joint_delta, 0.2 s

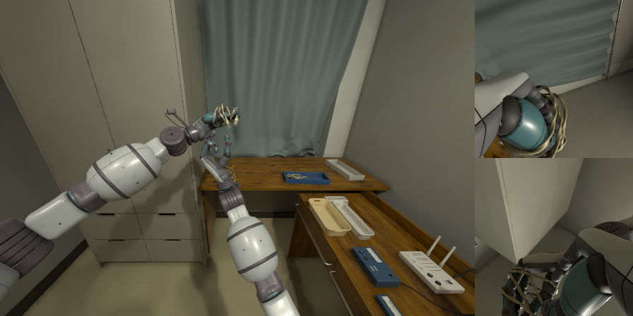R joints 49 -4 -24 91 -7 31 -111, 776 70 607, 26 -26 93, 23 95 21, 20, tips 21 30 153, 22 86 155, 9 55 93. L joints 86 40 -55 94 133 -13 47, 816 11 694, -9 -95 31, -100 10 0, 0, tips 23 -44 155, 31 -64 155, 6 -57 153. Torso joints 520. Base. Head 0 23. Camera 178 1 771, 92 0 -39, 0 -100 0

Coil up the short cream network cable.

R514503489501541490467501t500500500i500500500m500500500 L501501499500500501501500t500481494i499512496m500502499 B500500500
